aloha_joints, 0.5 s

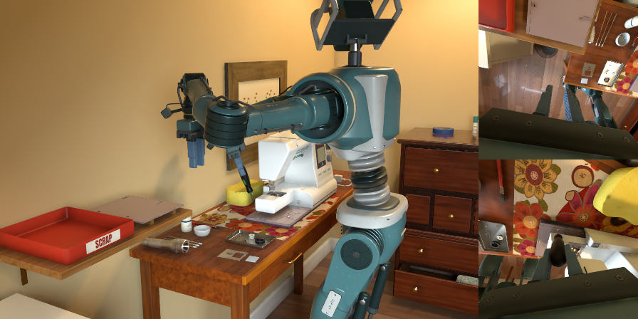R joints 85 23 -102 66 -85 95 -165, 509 -185 945, -28 -17 -94, 47 -88 2, 25. L joints 82 77 -68 123 96 -102 46, 357 329 1098, 0 0 -100, -1 -100 0, 23. Torso joints 470. Base. Camera -393 1389 1382, 49 -85 -21, -87 -50 -2
[1.425, 1.337, -1.193, 2.142, 1.669, -1.787, 0.803, 0.21, 1.483, 0.406, -1.773, 1.156, -1.486, 1.649, -2.882, 0.23, 0.470, 0.000, 0.000, 0.000]

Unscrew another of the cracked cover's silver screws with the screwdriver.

[1.423, 1.338, -1.195, 2.143, 1.666, -1.783, 0.802, 0.21, 1.507, 0.409, -1.809, 1.173, -1.466, 1.626, -2.072, 0.00, 0.472, 0.000, 0.000, 0.000]
